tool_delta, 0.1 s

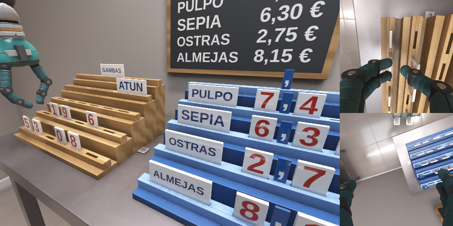R 308 -196 44, 0 100 0, -71 0 71, 126, tips 0 -75 146, 12 74 147, -12 74 147. L -357 104 415, 4 100 7, 49 -8 87, 12, tips 0 15 145, 12 -14 146, -12 -14 146. Base. Head 45 19. Camera 221, 0 32 95, 100 0 0

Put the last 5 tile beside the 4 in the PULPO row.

R500500500 L536491505498500500501t500500500i500500500m500500500 B500500500
